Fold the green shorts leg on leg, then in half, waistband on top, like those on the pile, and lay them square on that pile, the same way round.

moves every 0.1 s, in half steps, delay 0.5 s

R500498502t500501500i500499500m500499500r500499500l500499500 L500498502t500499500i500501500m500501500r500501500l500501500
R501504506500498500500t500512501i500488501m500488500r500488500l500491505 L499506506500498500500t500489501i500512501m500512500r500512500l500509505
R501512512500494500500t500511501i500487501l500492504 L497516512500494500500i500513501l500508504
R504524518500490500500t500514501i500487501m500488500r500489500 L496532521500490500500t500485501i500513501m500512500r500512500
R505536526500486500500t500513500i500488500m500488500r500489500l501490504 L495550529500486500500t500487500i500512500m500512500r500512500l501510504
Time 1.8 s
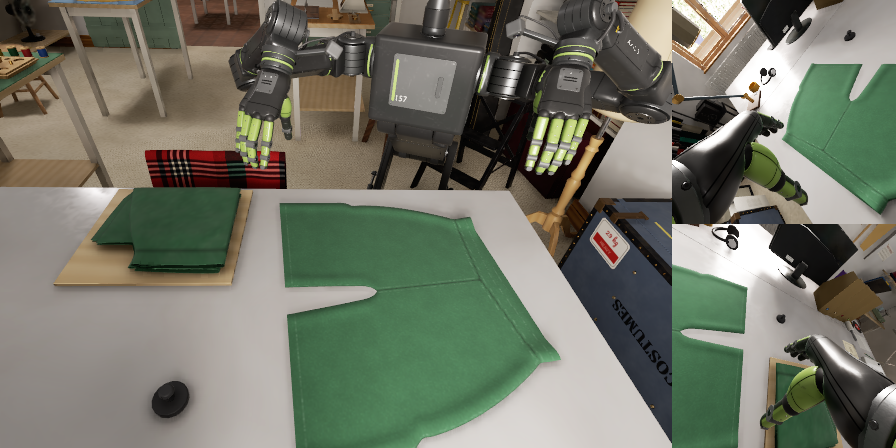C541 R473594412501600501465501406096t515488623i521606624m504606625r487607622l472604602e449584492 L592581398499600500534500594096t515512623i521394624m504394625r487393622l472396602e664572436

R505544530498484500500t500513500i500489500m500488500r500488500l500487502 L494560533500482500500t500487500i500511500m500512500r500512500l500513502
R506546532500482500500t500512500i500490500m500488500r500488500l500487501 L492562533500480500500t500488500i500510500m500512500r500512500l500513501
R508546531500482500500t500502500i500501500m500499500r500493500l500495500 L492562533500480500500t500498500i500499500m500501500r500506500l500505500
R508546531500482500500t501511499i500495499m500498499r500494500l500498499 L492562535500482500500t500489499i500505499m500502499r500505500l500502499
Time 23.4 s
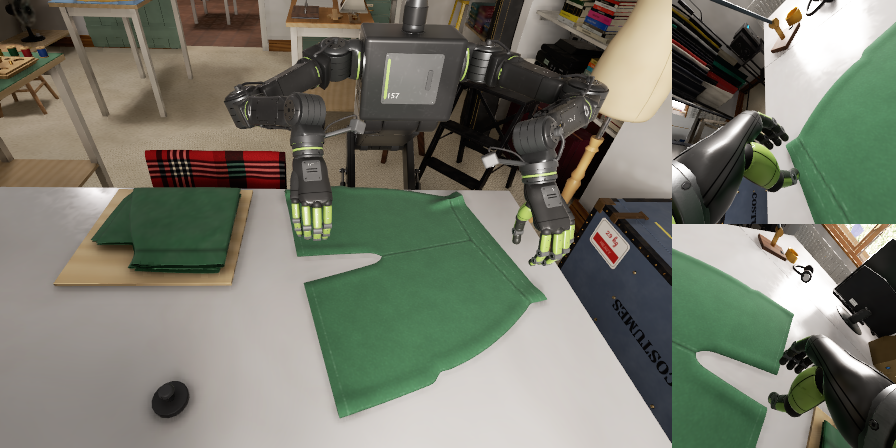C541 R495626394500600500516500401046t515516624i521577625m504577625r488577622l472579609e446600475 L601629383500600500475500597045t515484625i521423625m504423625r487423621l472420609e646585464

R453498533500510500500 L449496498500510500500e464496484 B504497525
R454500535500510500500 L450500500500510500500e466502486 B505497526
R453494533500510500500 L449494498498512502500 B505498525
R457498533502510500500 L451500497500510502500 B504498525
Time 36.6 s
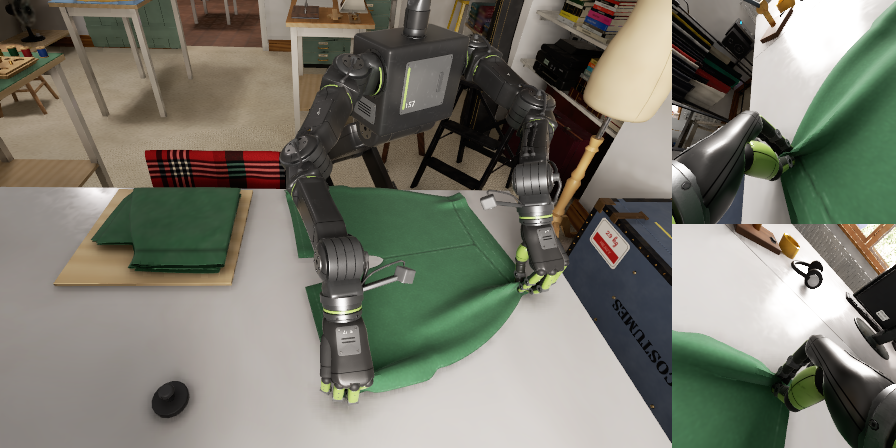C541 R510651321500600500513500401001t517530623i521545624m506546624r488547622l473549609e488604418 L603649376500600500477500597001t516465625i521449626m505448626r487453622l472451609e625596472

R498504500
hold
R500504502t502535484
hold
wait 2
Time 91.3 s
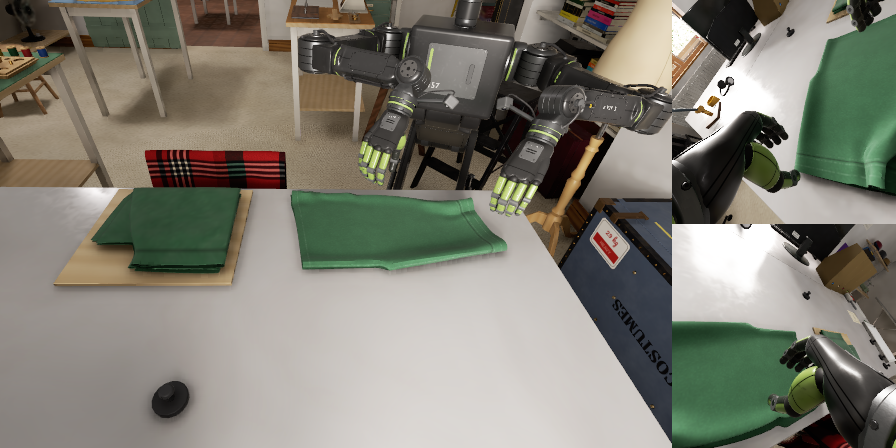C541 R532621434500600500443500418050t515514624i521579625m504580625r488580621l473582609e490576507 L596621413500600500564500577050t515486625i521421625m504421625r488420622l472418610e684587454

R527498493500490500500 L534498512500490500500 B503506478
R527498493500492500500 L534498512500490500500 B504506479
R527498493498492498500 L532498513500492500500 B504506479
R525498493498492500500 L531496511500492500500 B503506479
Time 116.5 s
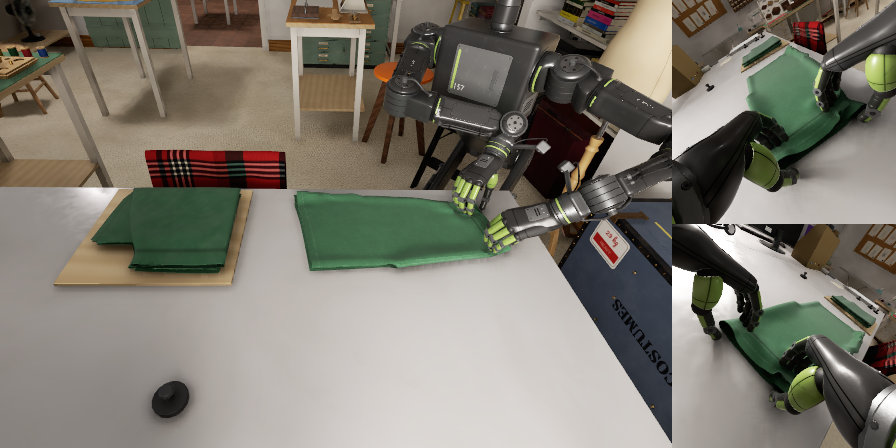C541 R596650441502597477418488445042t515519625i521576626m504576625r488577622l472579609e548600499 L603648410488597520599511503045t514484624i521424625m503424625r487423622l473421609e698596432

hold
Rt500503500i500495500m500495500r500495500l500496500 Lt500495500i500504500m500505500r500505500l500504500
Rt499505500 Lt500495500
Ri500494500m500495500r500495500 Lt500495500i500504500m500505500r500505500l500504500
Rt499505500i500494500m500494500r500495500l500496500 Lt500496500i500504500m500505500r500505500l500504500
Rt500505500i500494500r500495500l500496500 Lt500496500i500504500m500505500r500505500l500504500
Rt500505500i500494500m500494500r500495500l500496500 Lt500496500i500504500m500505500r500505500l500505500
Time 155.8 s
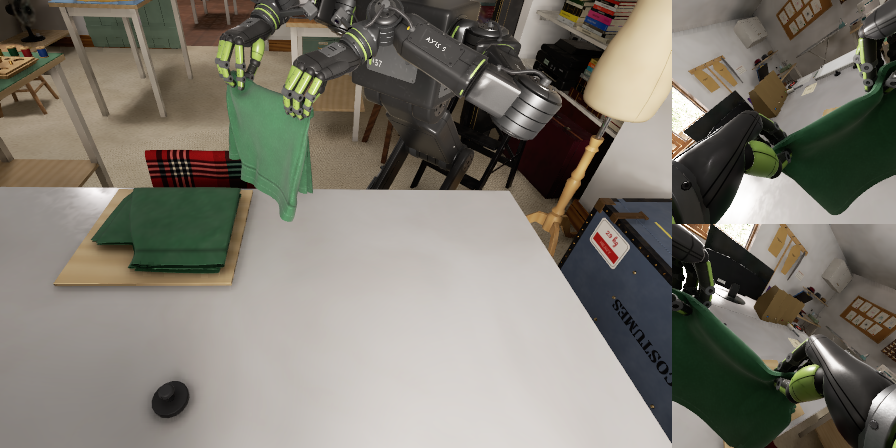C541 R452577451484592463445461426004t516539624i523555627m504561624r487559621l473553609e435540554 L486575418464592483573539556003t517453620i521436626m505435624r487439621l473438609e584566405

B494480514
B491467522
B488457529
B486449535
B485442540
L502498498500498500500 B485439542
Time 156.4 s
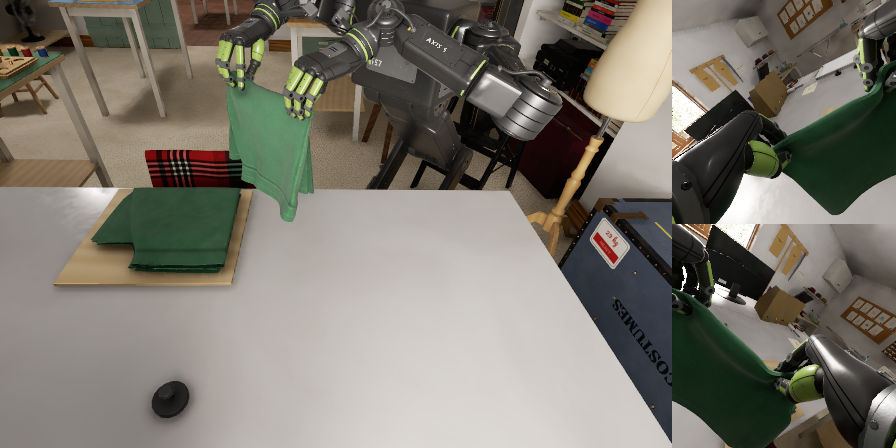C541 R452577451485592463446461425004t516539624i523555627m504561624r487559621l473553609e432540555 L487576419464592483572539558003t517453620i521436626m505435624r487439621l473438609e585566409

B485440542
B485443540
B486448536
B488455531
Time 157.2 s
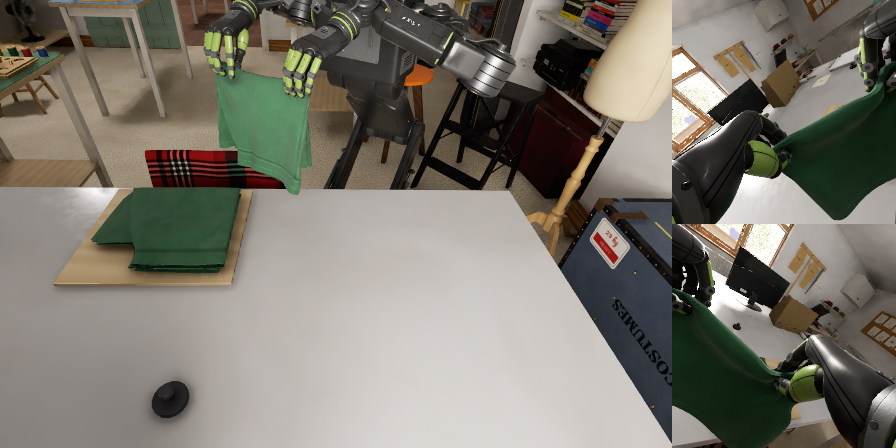C541 R441577469494592460464461415004t516539624i523555627m504561624r487559621l473553609e401540565 L482575445470592475557539572002t517453620i521436626m505435624r487439621l473438609e581566456

B503490508
B506479517
B509468525
B512459532
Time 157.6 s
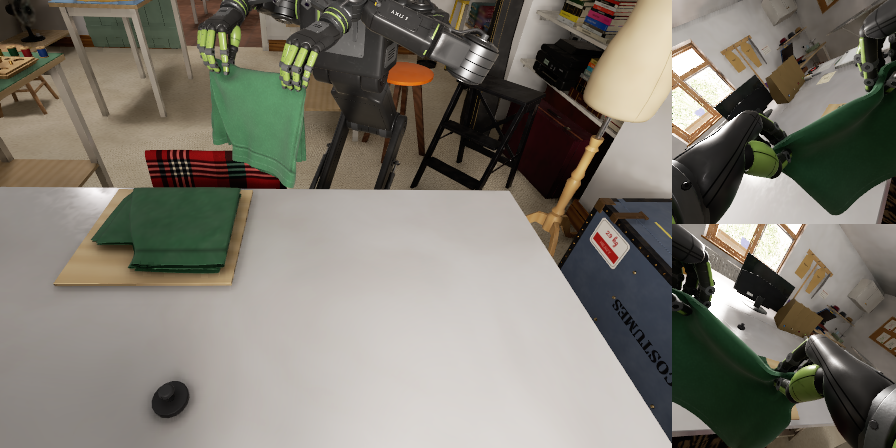C541 R438577473496591460469461414004t516539624i523555627m504561624r487559621l473553609e393540566 L480575451471592473553539575002t517453620i521436626m505435624r487439621l473438609e579566468

B514451538
B516445544
B518442547
B519439550
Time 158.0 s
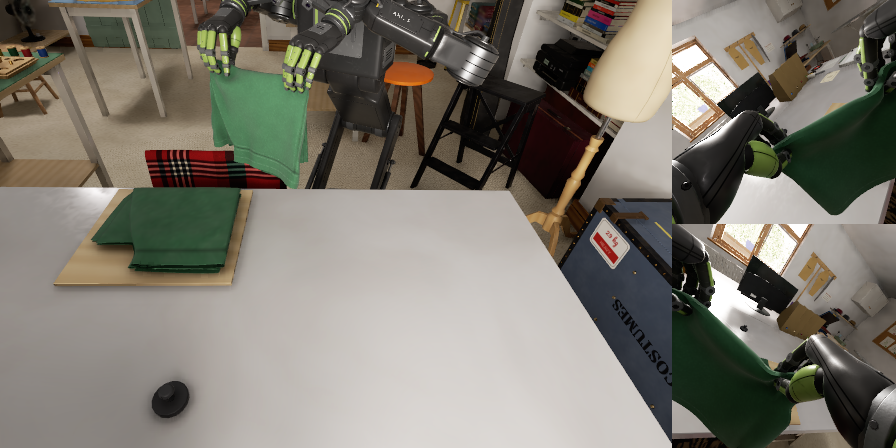C541 R437577470497592460473461412004t516539624i523555627m504561624r487559621l473553609e385540562 L480575450472592472549539578002t517453620i521436626m505435624r487439621l473438609e575566472

B519439550
B519439549
B518442546
B516447542
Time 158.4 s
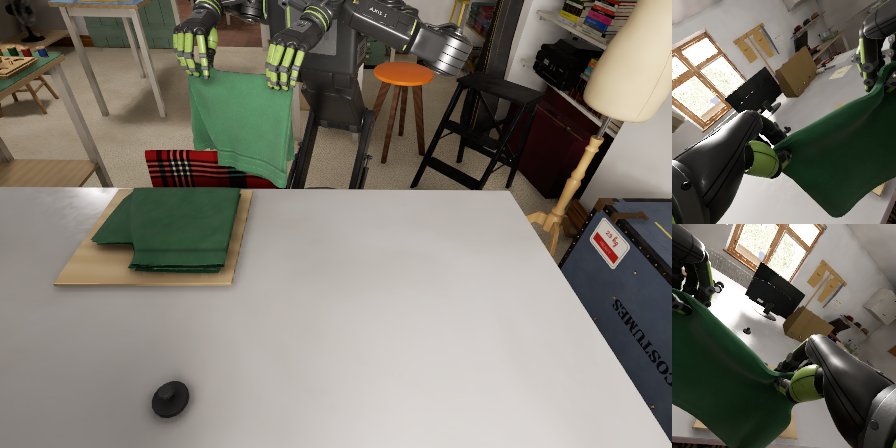C541 R426577464503592460484461409004t516539624i523555627m504561624r487559621l473553609e364540548 L471575450476592469539539583002t517453620i521436626m505435624r487439621l473438609e565566483

B515453538
B512460532
B509469525
B506479517
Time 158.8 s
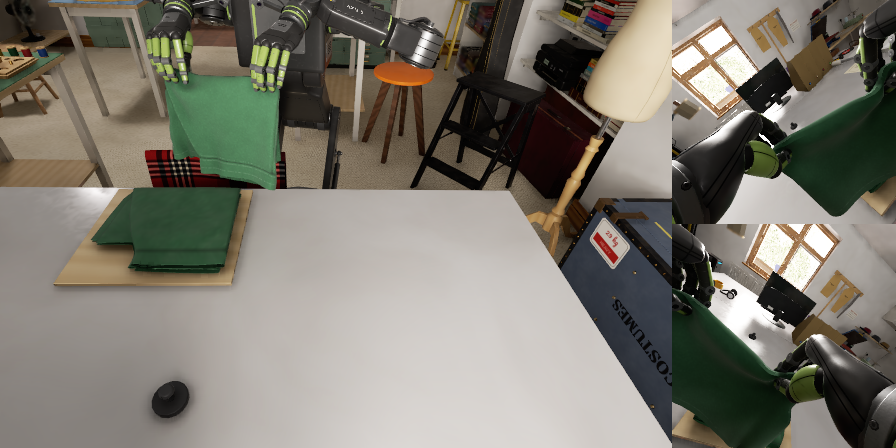C541 R416577455509592461497461408004t516539624i523555627m504561624r487559621l473553609e343540529 L462575448481592466527539588002t517453620i521436626m505435624r487439621l473438609e551566494

B503490509
hold
hold
hold
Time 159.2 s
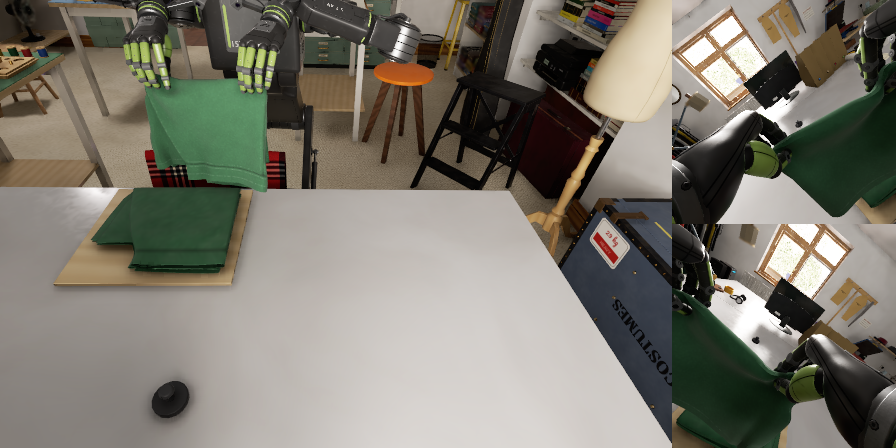C541 R410577448513592462507461408004t516539624i523555627m504561624r487559621l473553609e330540514 L457575445485592464518538591002t517453620i521436626m505435624r487439621l473438609e541566501

hold
hold
hold
hold
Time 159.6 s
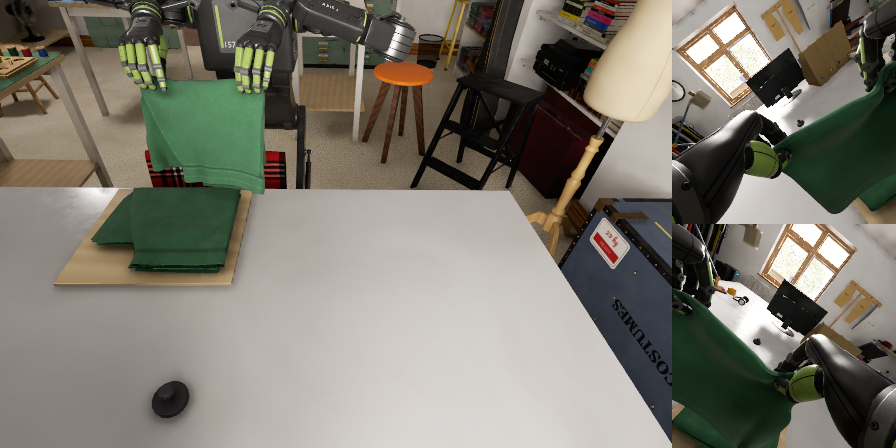C541 R410577447513592462508461408004t516539624i523555627m504561624r487559620l473553609e329539512 L458575445485592463516539591002t517453620i521436626m505435624r487439621l473438609e540566502

hold
hold
hold
hold
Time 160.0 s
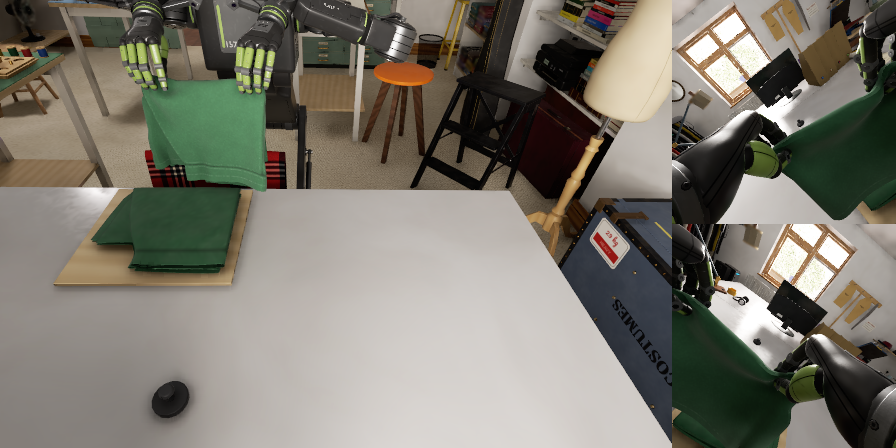C541 R410577447513592462508461408004t516539624i523555627m504561624r487559620l473553609e329540512 L457575445485592464516539591002t517453620i521436626m505435624r487439621l473438609e539566501

hold
hold
hold
hold
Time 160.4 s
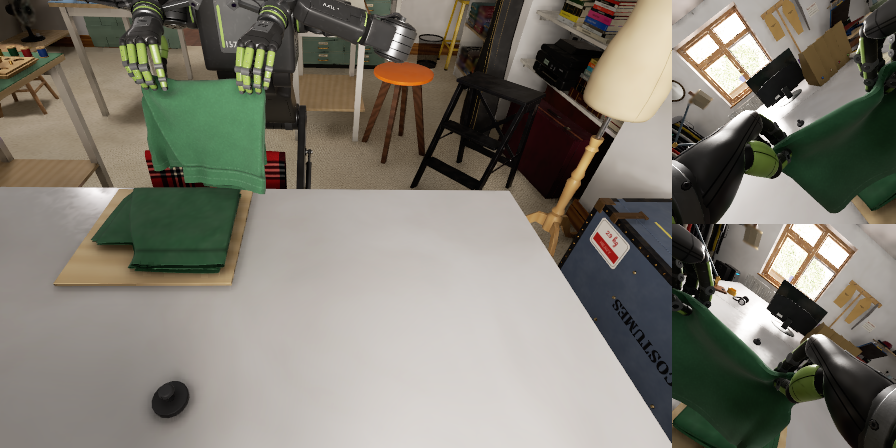C541 R410577447513592462508461408004t516539624i523555627m504561624r487559620l473553609e328540512 L457575445485592464516539591002t517453620i521436626m505435624r487439621l473438609e539566501

hold
hold
hold
hold
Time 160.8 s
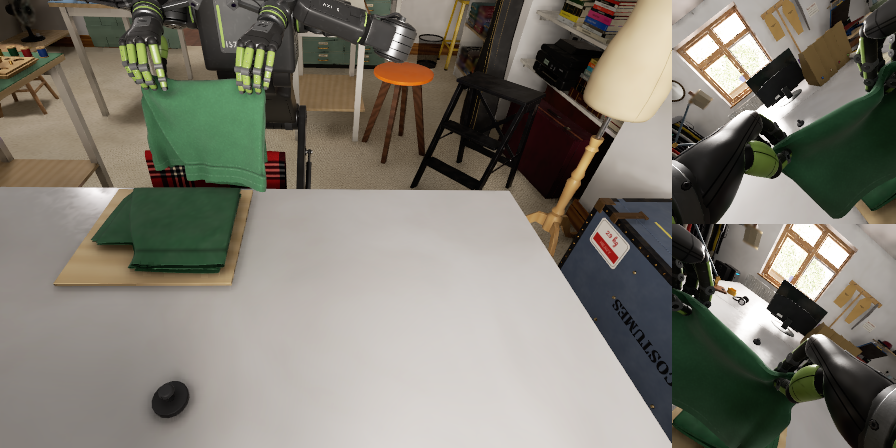C541 R410577447513592462508461408004t516539624i523555627m504561624r487559620l473553609e328540512 L457575445485592464516539591002t517453620i521436626m505435624r487439621l473438609e539566501

hold
hold
hold
hold
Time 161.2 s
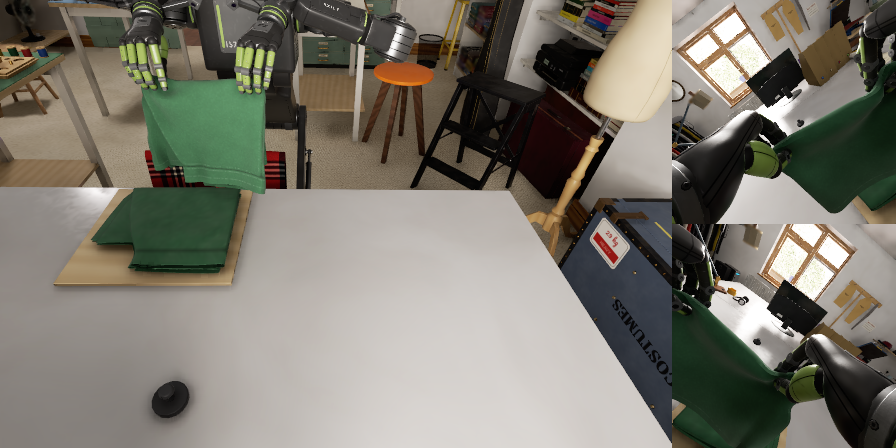C541 R410577447513592462508461408004t516539624i523555627m504561624r487559620l473553609e328540512 L457575445485592464516539591002t517453620i521436626m505435624r487439621l473438609e539566501

hold
hold
hold
hold
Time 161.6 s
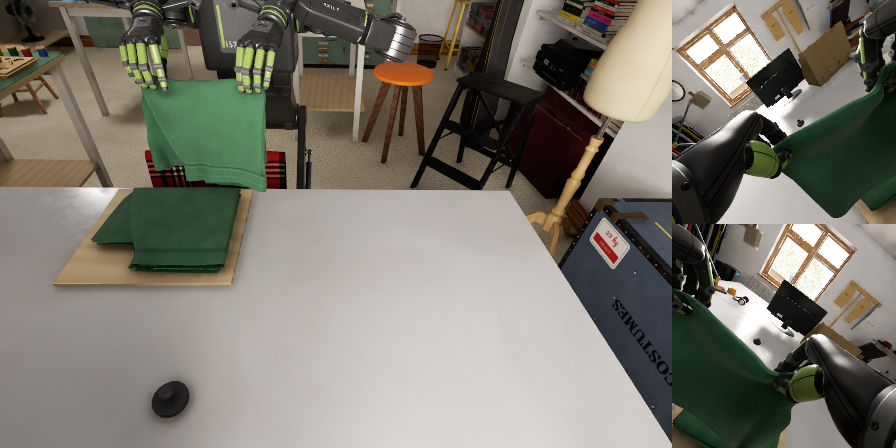C541 R410577447513592462508461408004t516539624i523555627m504561624r487559620l473553609e328540512 L457575445485592464516539591002t517453620i521436626m505435624r487439621l473438609e539566501

hold
hold
hold
hold
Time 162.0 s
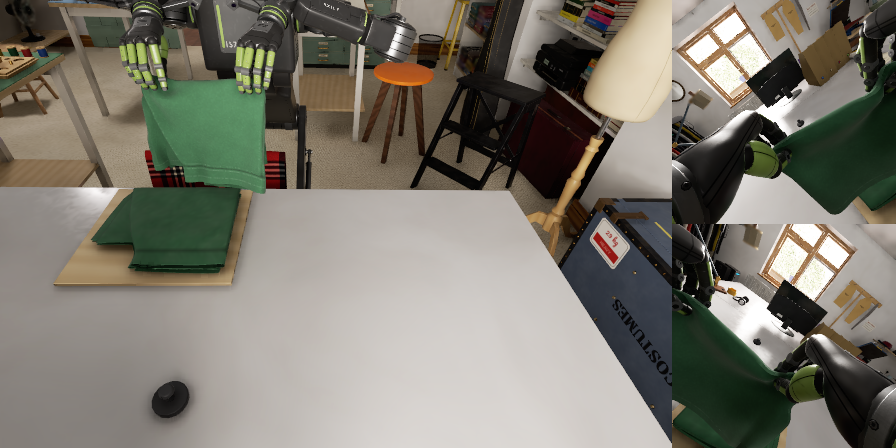C541 R410577447513592462508461408004t516539624i523555627m504561624r487559620l473553609e328540512 L457575445485592464516539591002t517453620i521436626m505435624r487439621l473438609e539566501

hold
hold
hold
hold
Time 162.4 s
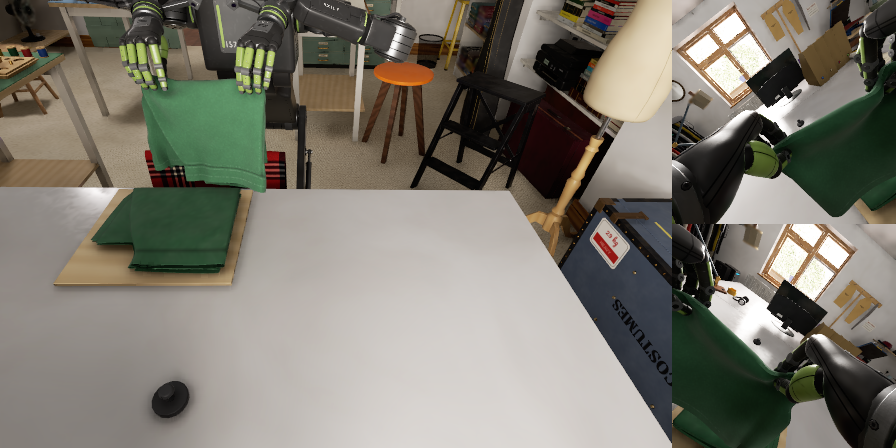C541 R410577447513592462508461408004t516539624i523555627m504561624r487559620l473553609e328540512 L457575445485592464516539591002t517453620i521436626m505435624r487439621l473438609e539566501

hold
hold
hold
R498498498 L498498498
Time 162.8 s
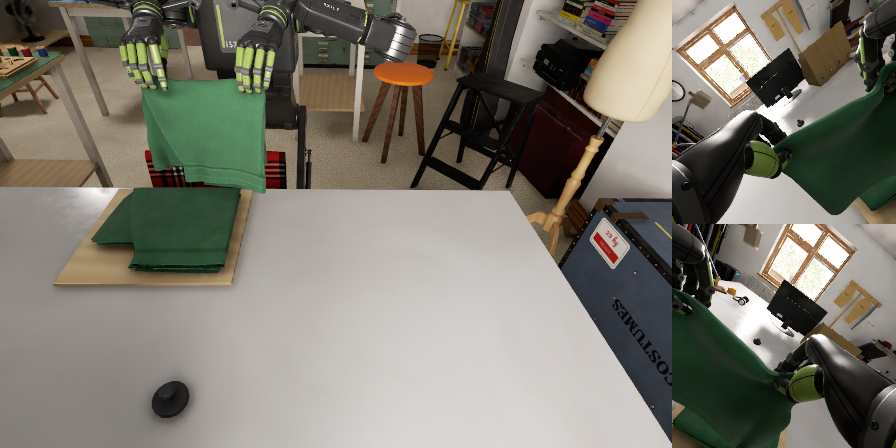C541 R410577447513592462508461408004t516539624i523555627m504561624r487559620l473553609e328540512 L457575445485592464516539591002t517453620i521436626m505435624r487439621l473438609e539566501

R495498494 L495496494
R493496489 L493496491
R490496483 L490496485498500500500
R487496477498498500500 L488498479
R485496470 L485498472498498500500
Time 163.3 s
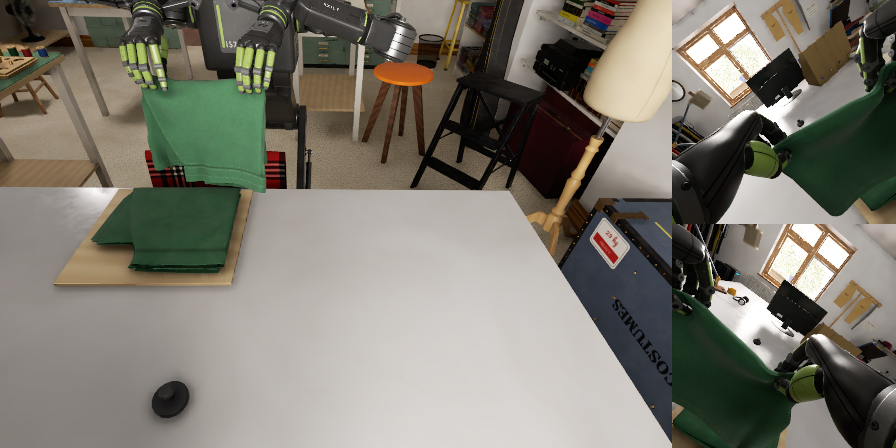C541 R410577447513592462508461408004t516539624i523555627m504561624r487559620l473553609e328540512 L457575445485592464516539591002t517453620i521436626m505435624r487439621l473438609e539566501

R484496466 L482496468
R484496464496500500500 L482496468496498500500
R484496464496498500500 L484496468
R484496464 L484496466
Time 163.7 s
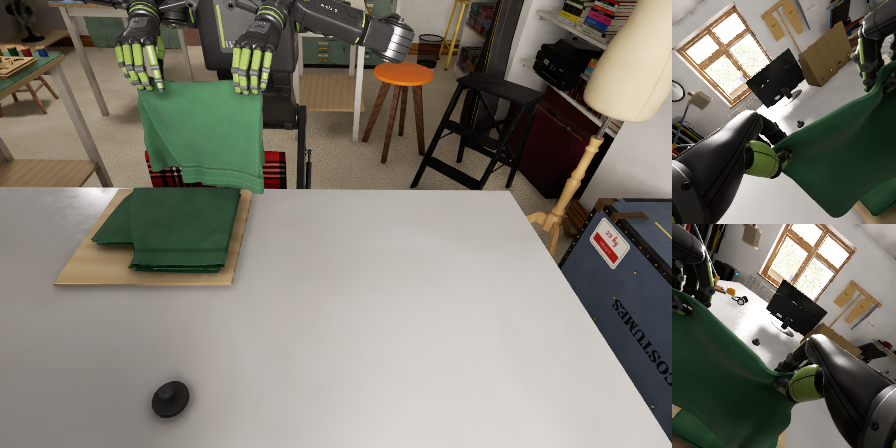C541 R409577444513592462508461408004t516539624i523555627m504561624r487559620l473553609e328540512 L456575442485592463516539591002t517453620i521436626m505435624r487439621l473438609e537566500

R484496464498498500500 L482496466496498500500
R484496464496498500500 L484496466
R484496462 L484498466496498500500
R484496462 L484496466e477494489
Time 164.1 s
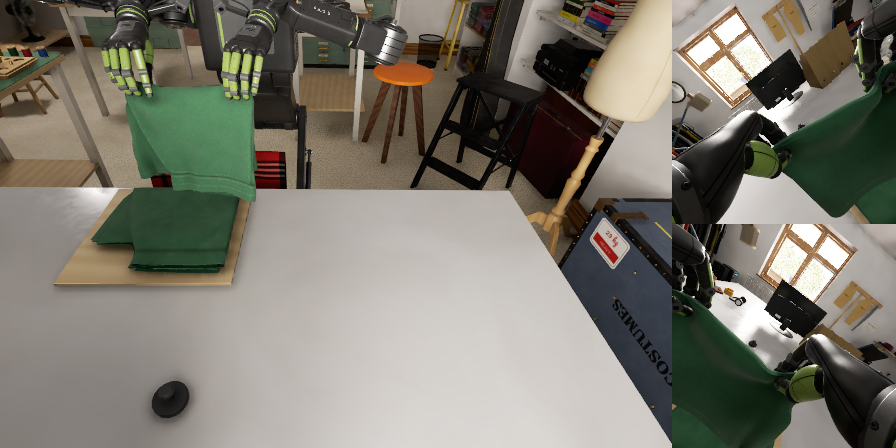C541 R405577435513591460509459409004t516539624i523555627m504561624r487559620l473553609e328542512 L452575434485591462515540590002t517453620i521436626m505435624r487439621l473438609e531566496

R486496463496498500500 L486496465496498500500
R486494463 L486494465
R486494463496498500500e509500491 L486496463496498500500
R486496461e511496491 L486496463
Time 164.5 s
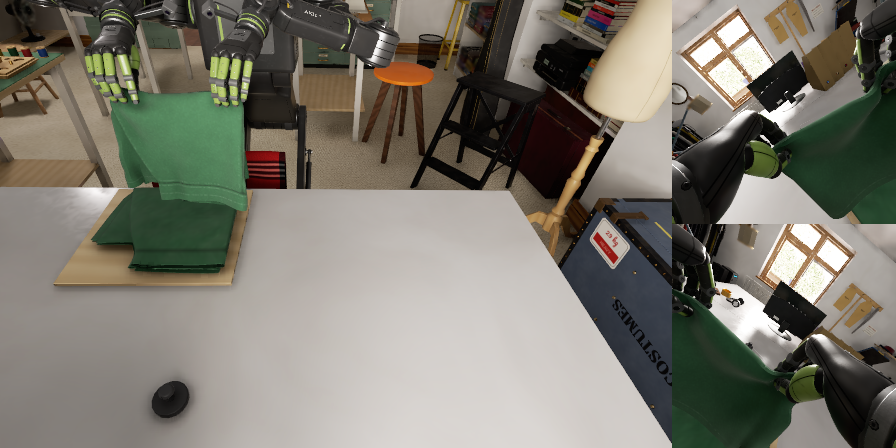C541 R401577426514590459510458410004t516539624i523555627m504561624r487559620l473553609e328544511 L448575426486591460514542590002t517453620i521436626m505435624r487439621l473438609e526567493

R486496461496498500500 L486498465496498500500
R486496463 L488498467496498500500
R488496463 L488498465
R488496461496498500500 L490496463496498500500
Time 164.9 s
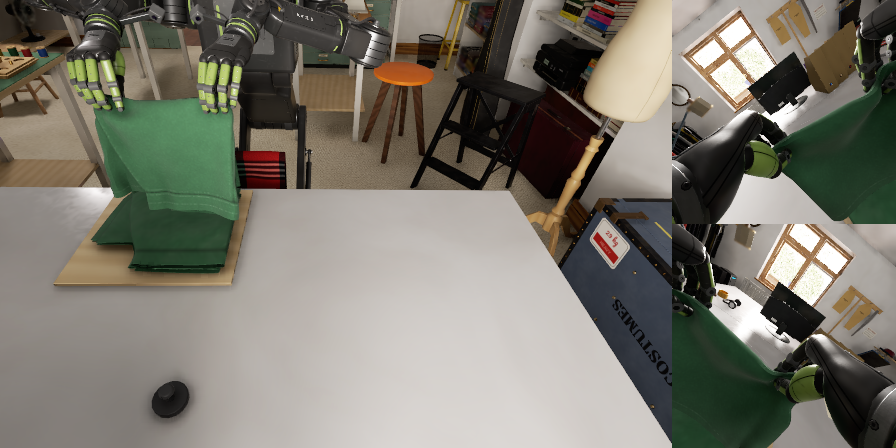C541 R398577417514590458511456411004t516539624i523555627m504561624r487559620l473553609e330545509 L445575417486590458513543589002t517453620i521436626m505435624r487439621l473438609e520566491

R490498461 L492496463
R492498461496500500500 L492496463496500500500
R494496460496500500500 L494496462496498500500
R496496460496498500500 L496496464496498500500
